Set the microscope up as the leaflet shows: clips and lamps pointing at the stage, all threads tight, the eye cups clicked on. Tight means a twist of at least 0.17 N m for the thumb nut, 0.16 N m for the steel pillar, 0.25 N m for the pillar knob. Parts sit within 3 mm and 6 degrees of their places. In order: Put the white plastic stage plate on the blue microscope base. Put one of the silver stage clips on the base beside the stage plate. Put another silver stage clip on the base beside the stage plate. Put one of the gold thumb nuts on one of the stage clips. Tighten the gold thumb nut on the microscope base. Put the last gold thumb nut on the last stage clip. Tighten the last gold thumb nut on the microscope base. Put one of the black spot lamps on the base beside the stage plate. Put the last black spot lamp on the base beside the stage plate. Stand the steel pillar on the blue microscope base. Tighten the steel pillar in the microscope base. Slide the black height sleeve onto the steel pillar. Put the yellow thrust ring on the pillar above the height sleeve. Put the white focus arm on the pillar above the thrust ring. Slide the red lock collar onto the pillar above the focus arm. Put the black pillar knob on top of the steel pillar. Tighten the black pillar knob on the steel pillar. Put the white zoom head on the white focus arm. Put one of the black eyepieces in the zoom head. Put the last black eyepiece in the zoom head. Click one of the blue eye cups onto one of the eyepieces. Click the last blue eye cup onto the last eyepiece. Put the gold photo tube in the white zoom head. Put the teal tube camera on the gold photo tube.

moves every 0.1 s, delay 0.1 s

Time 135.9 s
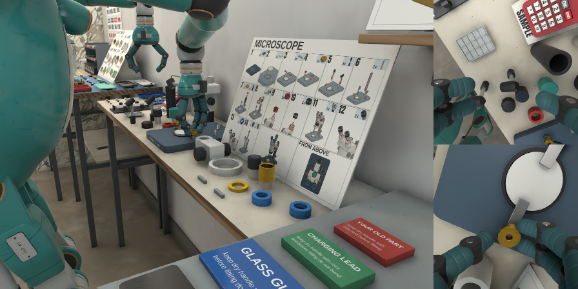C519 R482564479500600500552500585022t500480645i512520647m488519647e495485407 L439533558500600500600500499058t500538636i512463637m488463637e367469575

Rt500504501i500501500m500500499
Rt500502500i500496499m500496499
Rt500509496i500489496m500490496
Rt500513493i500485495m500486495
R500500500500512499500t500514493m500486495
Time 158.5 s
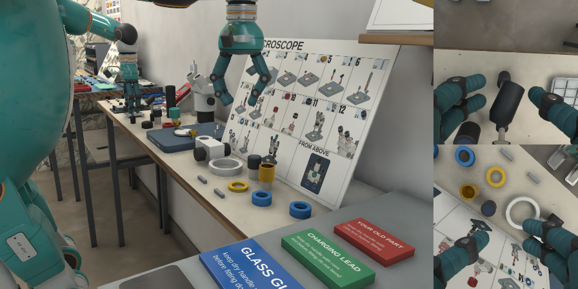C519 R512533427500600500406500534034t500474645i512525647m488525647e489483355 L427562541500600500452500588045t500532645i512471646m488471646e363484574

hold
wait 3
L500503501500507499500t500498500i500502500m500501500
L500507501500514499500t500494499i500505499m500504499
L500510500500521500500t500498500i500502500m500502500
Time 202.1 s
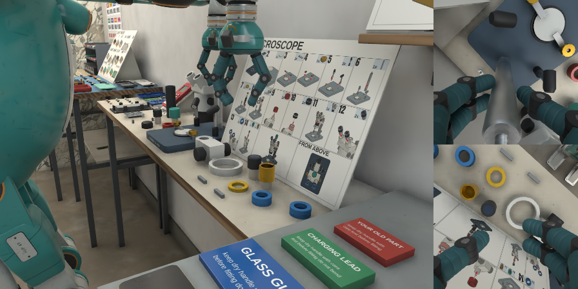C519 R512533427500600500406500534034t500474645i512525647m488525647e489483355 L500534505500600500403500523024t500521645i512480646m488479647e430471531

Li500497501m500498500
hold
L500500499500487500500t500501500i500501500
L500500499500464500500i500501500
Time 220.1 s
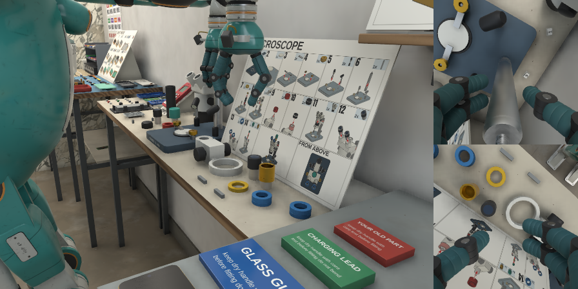C519 R512533427500600500406500534034t500474645i512525647m488525647e489483355 L501535506500600500551500586035t500527645i512474646m488474647e431472531

L499500500500443500500
L499500500500447500500
L499500500500468500500
L500500500500489500500t500496500i500504500m500505500
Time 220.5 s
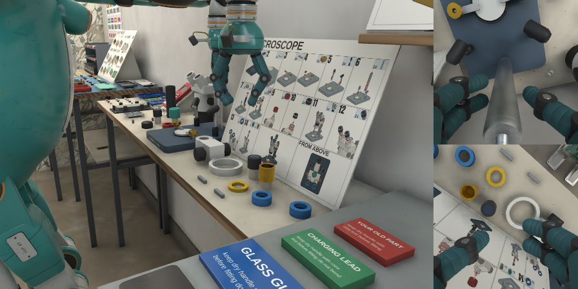C519 R512533427500600500406500534034t500474645i512525647m488525647e489483355 L500535505500600500474500597035t500527645i512474646m488474647e430472531

Lt500495500
L500500500i500504500m500505500
Lt500495500i500504500m500505500
Lt500495500i500504500m500505500
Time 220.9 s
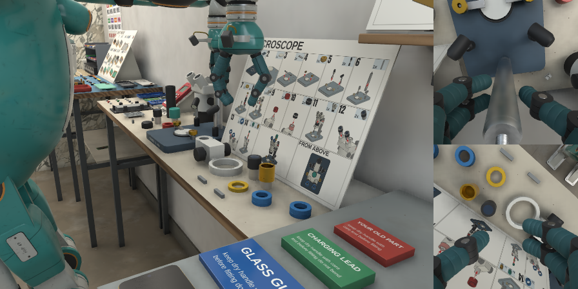C519 R512533427500600500406500534034t500474645i512525647m488525647e489483355 L500535505500600500470500595026t500522645i512478646m488479647e430472531

Lt500495500i500504500m500505500
Lt500495500i500504500m500506500
Lt500501500i500504500m500501499
L500500500500503500500t500501500i500504500m500500499
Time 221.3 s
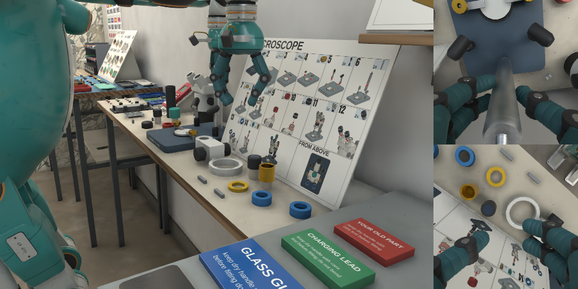C519 R512533427500600500406500534034t500474645i512525647m488525647e489483355 L500535505500600500470500595019t500518646i512482646m488483647e430472531

L500500500500521500500t500498499i500501500m500503499
L501500501500541500500t500486495i500507497m500512497
L501500501500550500500t500477490i500514494m500518494
L501500500500551500500t500478490i500516493m500518493
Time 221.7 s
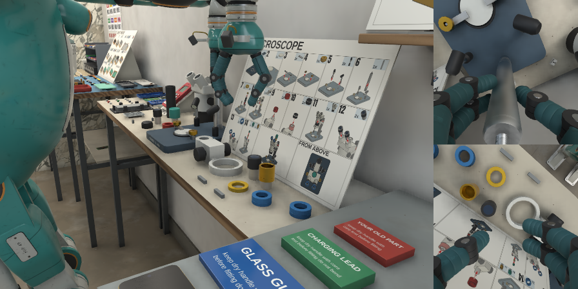C519 R512533427500600500406500534034t500474645i512525647m488525647e489483355 L501535506500600500512500599016t500517645i512484646m488484647e430472531

L501500499500551500500t500476488i500518492m500520491
L500500499500552500500m500521491
L500500499500552500500t500475487i500519492m500522491
L500500499500552500500t500472485i500521491m500524490
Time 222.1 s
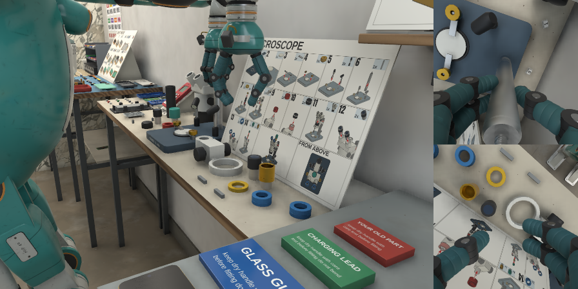C519 R512533427500600500406500534034t500474645i512525647m488525647e489483355 L501535505500600500578500562014t500516645i512484646m488484647e431472531

L500500499500552500500t500472484m500524489
L500500499500551500500
L500500499500552500500
L499500499500552500500
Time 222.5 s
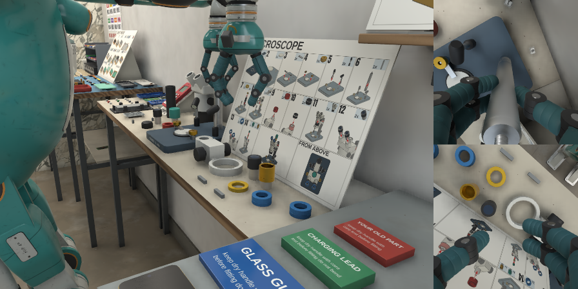C519 R512533427500600500406500534034t500474645i512525647m488525647e489483355 L501535505500600500599500489014t500515645i512485646m488485647e431472530

L499500499500552500500
L499500499500551500500
L499500499500552500500
L499500499500548500500
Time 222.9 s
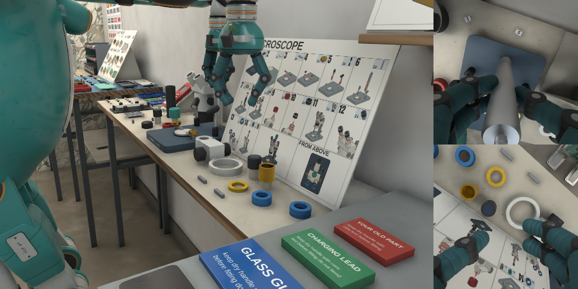C519 R512533427500600500406500534034t500474645i512525647m488525647e489483355 L501535505500600500562500421014t500515645i512485646m488485647e431472530

L499500500499529500500
L499500500499510500500
L499500500500502500500
hold
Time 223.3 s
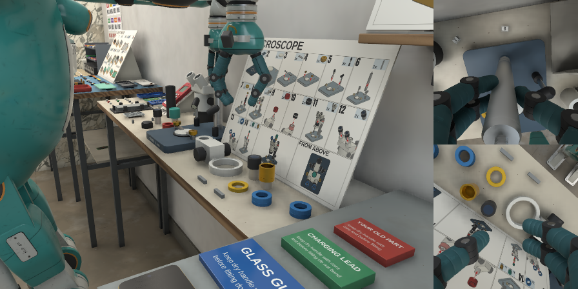C519 R512533427500600500406500534034t500474645i512525647m488525647e489483355 L501535504500600500529500404014t500515645i512485646m488485647e431472530

L499500500500503500500
L499500500500520500500
L499500500500539500500
L498500500499547500500
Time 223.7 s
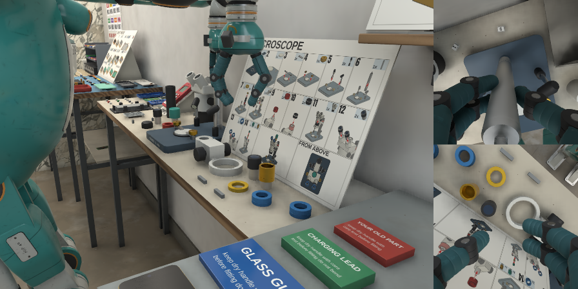C519 R512533427500600500406500534034t500474645i512525647m488525647e489483355 L501535504500600501508501400014t500515645i512485646m488485647e431472530

L498500500499547500500
L499500500500541500500
L499500500500531500500
L499499500500516500500
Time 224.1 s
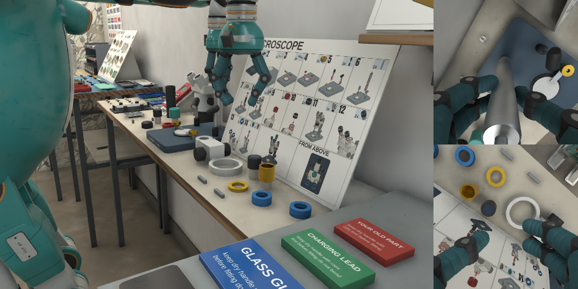C519 R512533427500600500406500534034t500474645i512525647m488525647e489483355 L500535504500600501446501416014t500515645i512484646m488485647e431471531

L499499500499505500500
Lt500472485i500522490
hold
L500500500500503501500
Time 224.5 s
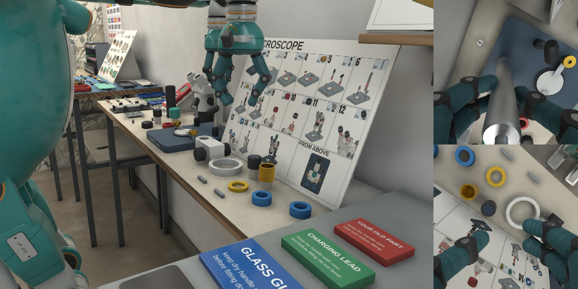C519 R512533427500600500406500534034t500474645i512525647m488525647e489483355 L500535504500600500439500421014t500515645i512484646m488485647e431471531

L499500500500515501500
L499500500500525500500
L499500500500519500500
hold
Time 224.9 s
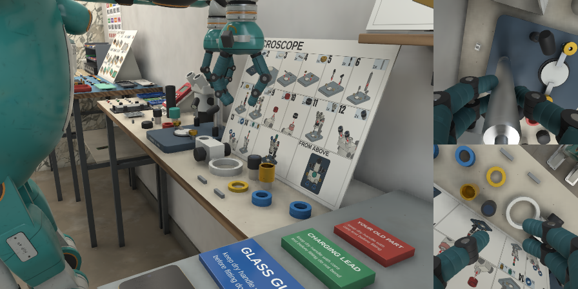C519 R512533427500600500406500534034t500474645i512525647m488525647e489483355 L500535505500600501422500437014t500515645i512484646m488485647e431471531

hold
L499499500499516500500
L499499501499528500500
L499500501500520500500
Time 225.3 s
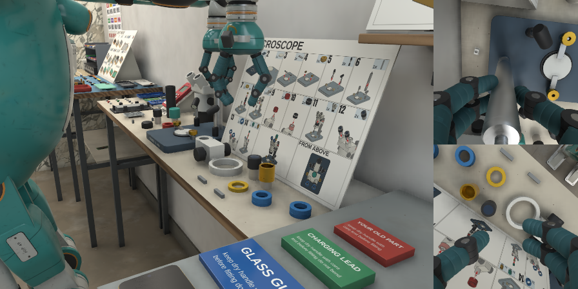C519 R512533427500600500406500534034t500474645i512525647m488525647e489483355 L500535505500600500413500452014t500515645i512484646m488485646e431471531

L500500499
L500500499500502501500t500473485i500524488m500521490
hold
hold
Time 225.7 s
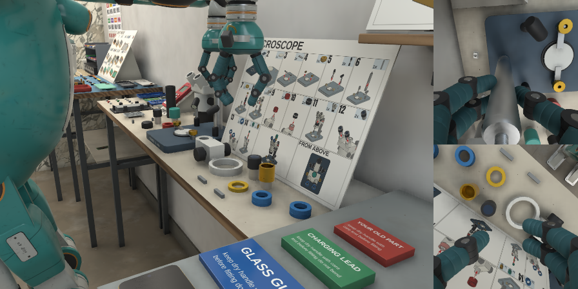C519 R512533427500600500406500534034t500474645i512525647m488525647e489483355 L500535505499600501408500462014t500515645i512483646m488486646e431471531

L500499499499516500500
L500499499499528500500
L500499499500521500500
Li500527488m500518492
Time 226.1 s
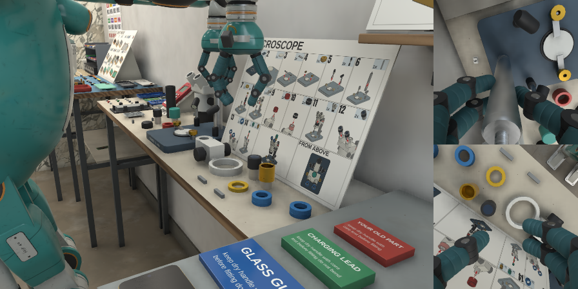C519 R512533427500600500406500534034t500474645i512525647m488525647e489483355 L500535506499600500401499484013t500515644i512482646m488488646e430471531

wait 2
Lt500479490i500521492m500513494
Lt500493497i500507498m500504498
Lt500501500i500499500m500499500
Lt500502500i500498500m500498500
Lt500503500i500498500m500497500
Lt500504500i500497500m500496500
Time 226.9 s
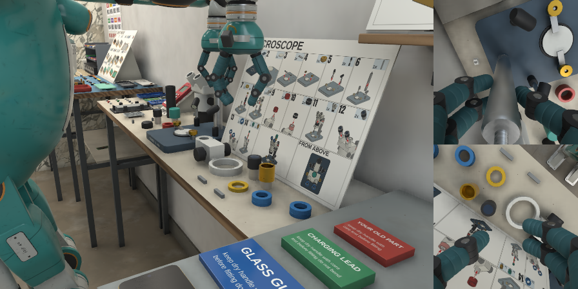C519 R512533427500600500406500534034t500474645i512525647m488525647e489483355 L500535506499600501401499487017t500517645i512479646m488487646e430471531

Lt500513500i500488500m500483500
Lt500512501i500489500m500480500
Li500494500m500481499
Lm500494500
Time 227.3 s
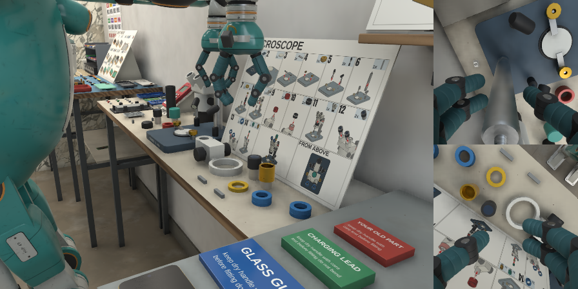C519 R512533427500600500406500534034t500474645i512525647m488525647e489483355 L500535505499600500401499488041t500528645i512469647m488471646e431471531

Lt500502500m500501500
Lm500504501
hold
hold
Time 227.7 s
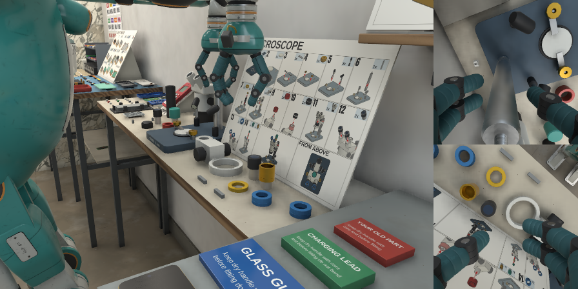C519 R512533427500600500406500534034t500474645i512525647m488525647e489483355 L500535505499600500401499488045t500531645i512469646m488469647e431471531

L500493500m500501500
L500483500
L501471500
L500465501t500504500i500496500m500496500
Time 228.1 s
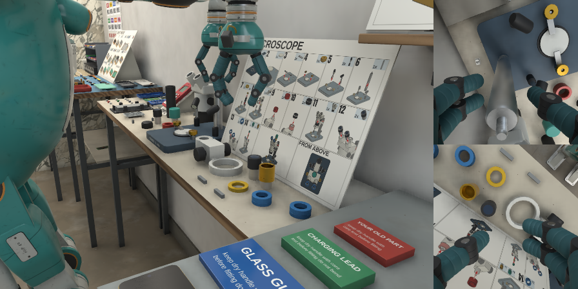C519 R512533427500600500406500534034t500474645i512525647m488525647e489483355 L500530505499600500401499488045t500531645i512469646m488470647e431469531

L499463502499499500500t500505500m500495500
L495466507498496499500i500496500
L484481522495489497500
L473499537492482496500m500499500e464509553
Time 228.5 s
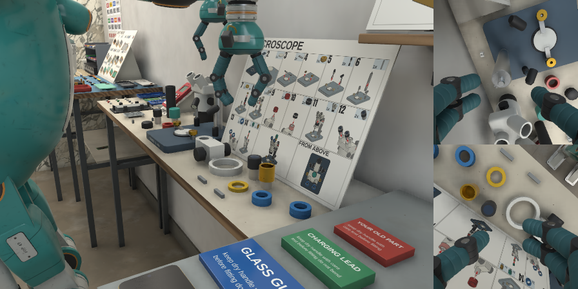C519 R512533427500600500406500534034t500474645i512525647m488525647e489483355 L498515507501600498401501483053t500535645i512466646m488466647e429461534

L467509545489479495500
L465511547488477494500
L465511546489477495500
L465513546489477495500
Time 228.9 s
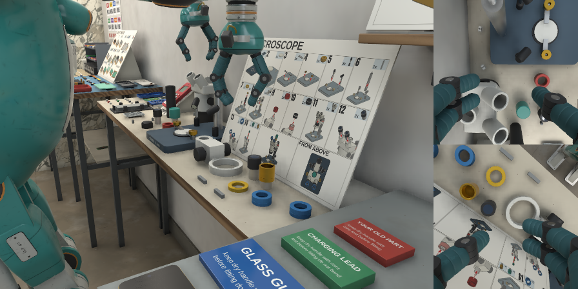C519 R512533427500600500406500534034t500474645i512525647m488525647e489483355 L484518527513598485413504451054t500536645i512465646m488465647e409466557

L466515545489477494500
L466518545490478494500
L467522543491479493500
L469526540492479492500
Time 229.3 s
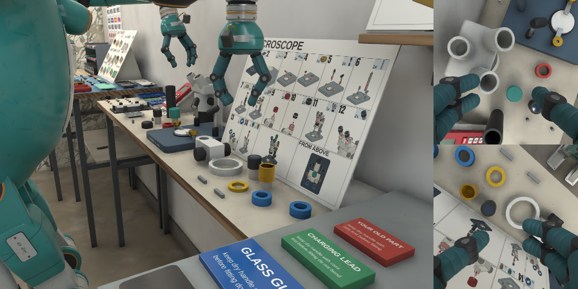C519 R512533427500600500406500534034t500474645i512525647m488525647e489483355 L469525546529593477435501424054t500536645i512465646m488465647e382471572

L472527534494481492500
L477525529496485493500e460500503
L484518520497489495500
L490511513498493497500
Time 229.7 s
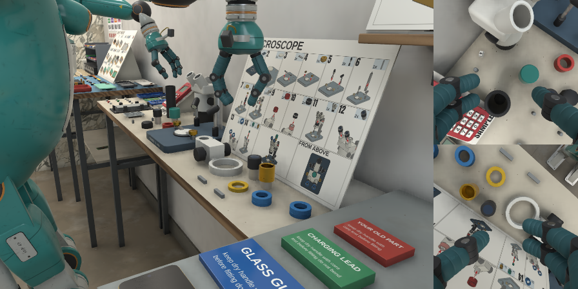C519 R512533427500600500406500534034t500474645i512525647m488525647e489483355 L458536561545587479457501410054t500536645i512465646m488465647e359474575

L495506506499497499500
hold
hold
hold
L501507500
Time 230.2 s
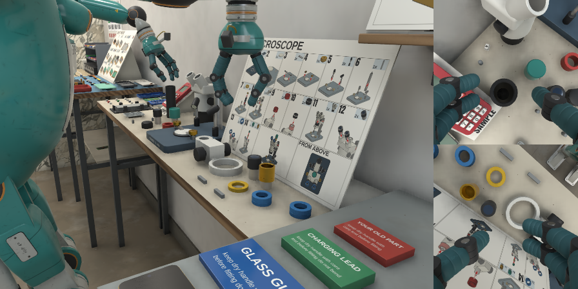C519 R512533427500600500406500534034t500474645i512525647m488525647e489483355 L456538563548586480461500408054t500536645i512465646m488465647e355474575

L502515500
L502520500
L501519500
L500516499
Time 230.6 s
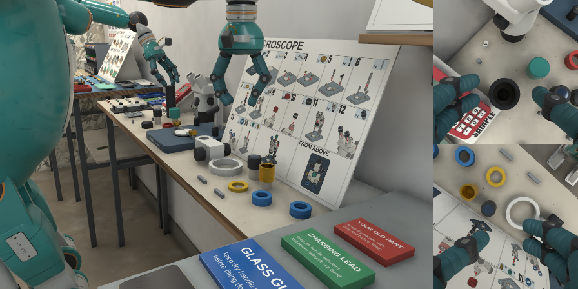C519 R512533427500600500406500534034t500474645i512525647m488525647e489483355 L457544563547586480461500408054t500536645i512465646m488465647e356477575

L499510500
L500505500
L500502500
hold
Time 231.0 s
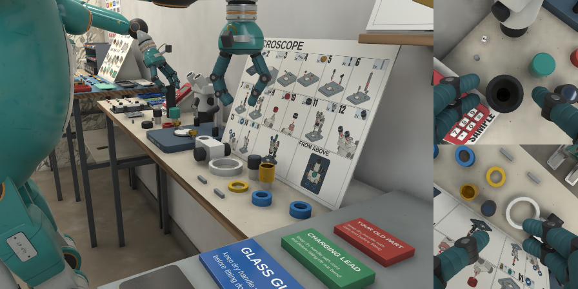C519 R512533427500600500406500534034t500474645i512525647m488525647e489483355 L457549563548586480461500408054t500536645i512465646m488465647e357479575

Lt500496500i500504500m500504500
Lt500495500i500505500m500505500
Lt500495500m500505500
Lt500495500i500505500m500505500
Lt500495500i500505500m500505500
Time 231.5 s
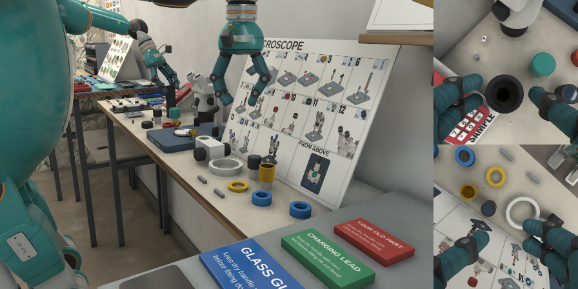C519 R512533427500600500406500534034t500474645i512525647m488525647e489483355 L457549563548586480461500408046t500532645i512469647m488469647e357479575

Lt500495500i500505500m500505500
Lt500495500i500505500m500506500
Lt500495500i500505500m500505500
Lt500495500i500505500m500505500
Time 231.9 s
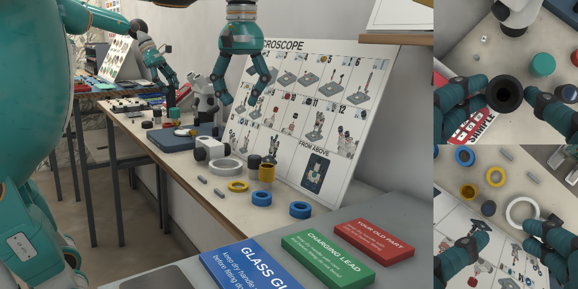C519 R512533427500600500406500534034t500474645i512525647m488525647e489483355 L457549563548586480461500408035t500526645i512475646m488475647e357479575

Lt500500499i500505500m500501500
Lt500494498i500504499m500505498
Lt500482493i500512496m500514495
Lt500471487i500520492m500522491
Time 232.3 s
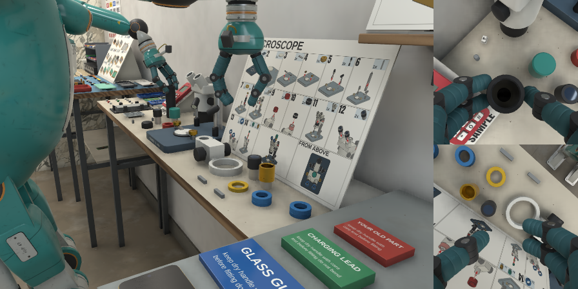C519 R512533427500600500406500534034t500474645i512525647m488525647e489483355 L457549563548586480461500408030t500525645i512478647m488477647e357479575

Lt500470486i500522491m500524491
Lt500473488i500520492m500522492
Lt500480492i500515494m500518494
L500499500t500480493i500515495
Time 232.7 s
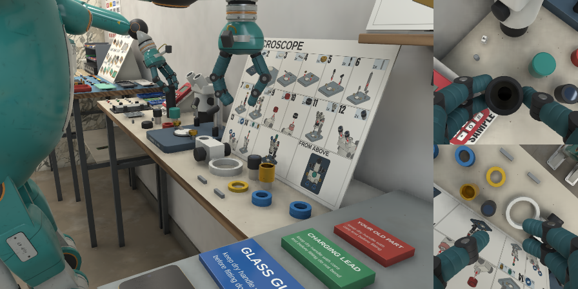C519 R512533427500600500406500534034t500474645i512525647m488525647e489483355 L457549563547586480461500408027t500522644i512479646m488477646e357479575

L500494500
L500487500
L500481500
L500477501
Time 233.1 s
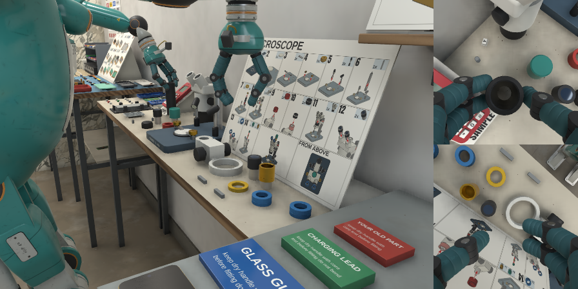C519 R512533427500600500406500534034t500474645i512525647m488525647e489483355 L457545563548586480461500408028t500522645i512479646m488477646e356478575

L501480500
L500487500t500477490i500517494m500520493
L500493500t500474488i500520492m500522492
Lt500471486i500522491m500524490
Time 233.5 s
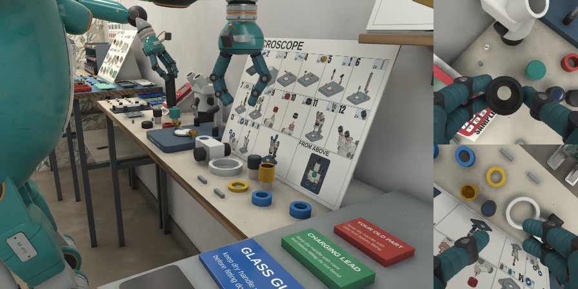C519 R512533427500600500406500534034t500474645i512525647m488525647e489483355 L457538563548586480461500408027t500522645i512479646m488478646e356474575

L500500500m500524491
Lt500472487
L500499500
L502492498
L504483495
